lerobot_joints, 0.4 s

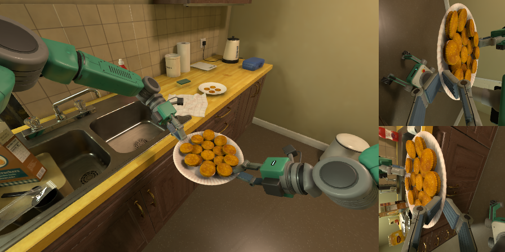R joints 125 29 34 136 -11 26 31, 420 -73 111, 41 68 -61, -32 -52 -79, 4. L joints 110 21 37 73 5 -70 -28, 531 119 112, -41 -68 -61, -31 -52 80, 4. Torso joints 382. Base. Camera 130 16 489, 77 15 -62, 19 -98 0
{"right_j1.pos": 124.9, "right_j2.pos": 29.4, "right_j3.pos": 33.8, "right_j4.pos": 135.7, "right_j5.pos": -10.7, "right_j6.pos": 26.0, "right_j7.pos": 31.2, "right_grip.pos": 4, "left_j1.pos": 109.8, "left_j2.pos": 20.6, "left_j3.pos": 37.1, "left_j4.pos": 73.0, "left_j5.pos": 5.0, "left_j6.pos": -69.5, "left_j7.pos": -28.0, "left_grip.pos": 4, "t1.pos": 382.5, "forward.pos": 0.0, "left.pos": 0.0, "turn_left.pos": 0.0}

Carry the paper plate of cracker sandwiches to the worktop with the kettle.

{"right_j1.pos": 125.0, "right_j2.pos": 29.5, "right_j3.pos": 33.7, "right_j4.pos": 135.7, "right_j5.pos": -11.2, "right_j6.pos": 25.3, "right_j7.pos": 30.8, "right_grip.pos": 0, "left_j1.pos": 110.0, "left_j2.pos": 20.7, "left_j3.pos": 36.9, "left_j4.pos": 73.0, "left_j5.pos": 5.1, "left_j6.pos": -69.3, "left_j7.pos": -27.4, "left_grip.pos": 0, "t1.pos": 382.5, "forward.pos": 85.3, "left.pos": -46.7, "turn_left.pos": -0.2}
